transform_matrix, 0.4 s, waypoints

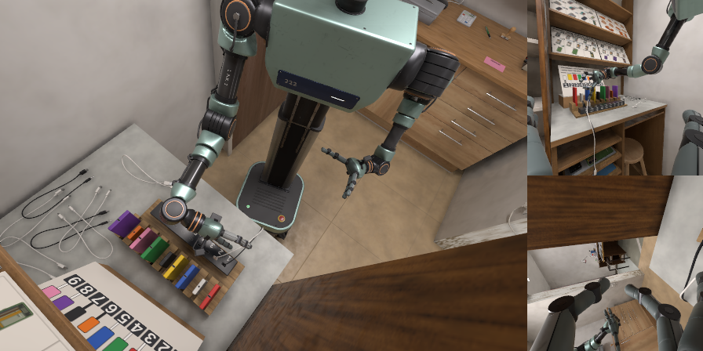R 535 -41 1068, 2 95 -33, -6 -32 -94, 61, tips 0 -16 146, 12 103 128, -12 21 147. L 166 170 1045, 56 -80 20, -81 -58 -5, 126, tips 0 96 132, 12 -103 128, -12 -103 128. Base. Camera 673 -34 1848, -44 -3 -90, -32 94 12
right matrix: 0.998 -0.055 0.022 0.535 -0.039 -0.324 0.945 -0.041 -0.045 -0.944 -0.326 1.068; gripper: 0.061; thumb: 0.000 -0.016 0.146; index: 0.012 0.103 0.128; middle: -0.012 0.021 0.147
left matrix: -0.153 -0.814 0.560 0.166 0.137 -0.579 -0.804 0.170 0.979 -0.046 0.200 1.045; gripper: 0.126; thumb: 0.000 0.096 0.132; index: 0.012 -0.103 0.128; middle: -0.012 -0.103 0.128
base: 0.000 0.000 0.000

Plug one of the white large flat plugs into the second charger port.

right matrix: 0.998 -0.053 0.023 0.530 -0.039 -0.317 0.948 -0.003 -0.043 -0.947 -0.318 1.005; thumb: 0.000 -0.016 0.145
left matrix: -0.154 -0.814 0.560 0.165 0.137 -0.579 -0.804 0.170 0.979 -0.047 0.200 1.045
